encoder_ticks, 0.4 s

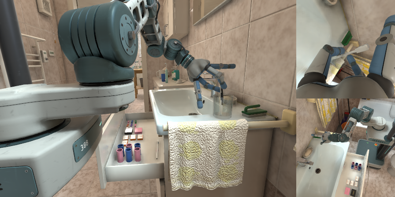R joints -7 -63 52 79 65 32 100, 616 325 882, 70 -32 -64, 6 -87 50, 16, tips 0 -16 158, 124 0 138, 0 19 157, -124 0 138. Torso joints 535. Camera 300 -293 995, 2 97 -22, 100 -3 -5
1965,1330,2635,2947,2783,2415,3180,16,0,-16,158,124,0,138,0,19,157,-124,0,138,535

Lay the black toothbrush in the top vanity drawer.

1964,1330,2635,2947,2783,2415,3180,8,0,-12,158,124,0,139,0,16,157,-124,0,139,535
